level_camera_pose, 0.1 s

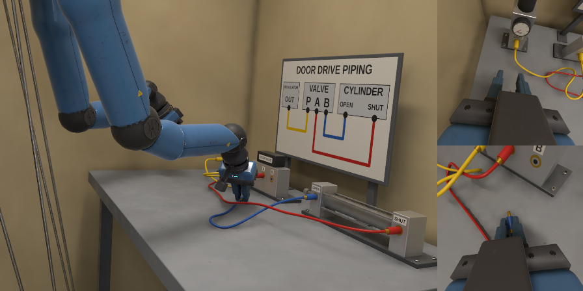R 88 300 1285, 21 79 58, 94 0 -34, 14. L -100 193 1616, 62 73 29, 41 1 -91, 30. Base. Camera 321, 1 13 99, 100 -7 0
R522575571521579558594500466014 L475548654562573529541501409030 B500500500

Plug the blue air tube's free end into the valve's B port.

R522572571522579558594500465000
